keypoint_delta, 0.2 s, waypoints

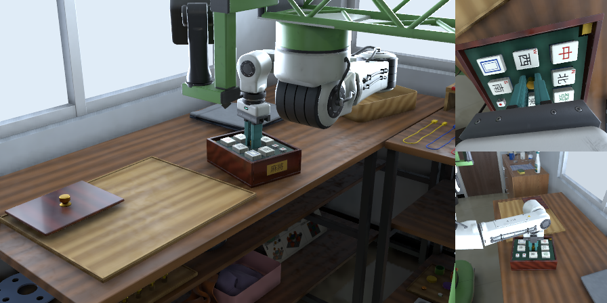R 68 596 1540, 0 100 0, -56 0 83, 17. Base. Camera 675, 0 38 93, 100 1 0

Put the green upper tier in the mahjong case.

R499504500495501507505501492 B500500500
